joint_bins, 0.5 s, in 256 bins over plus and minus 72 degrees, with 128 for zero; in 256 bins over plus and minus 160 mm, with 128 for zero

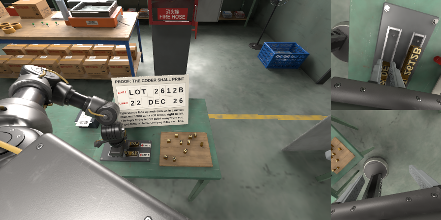R joints -34 145 34 124 -53 27 165, 440 -317 396, 0 0 -100, 0 -100 0, 110. L joints 63 61 -112 121 -55 -34 79, 296 373 28, 0 1 -100, 89 45 0, 19. Torso joints 911. Base. Head 28 50. Camera 118 37 742, 57 30 -77, 47 -88 0

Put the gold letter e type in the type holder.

128 128 128 128 128 128 128 255 128 128 128 128 128 128 128 81 128 128 128 128 128 128
